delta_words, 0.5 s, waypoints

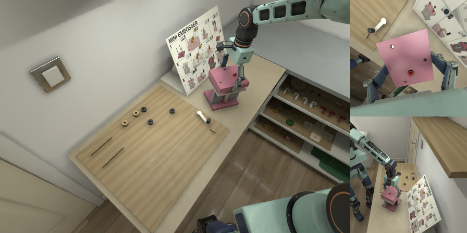R 271 594 614, 0 100 0, -30 0 95, 121. Base. Camera 743, 4 83 56, 100 -4 0

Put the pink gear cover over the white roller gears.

R right 1 down 4 near 1 close 9 B500500500
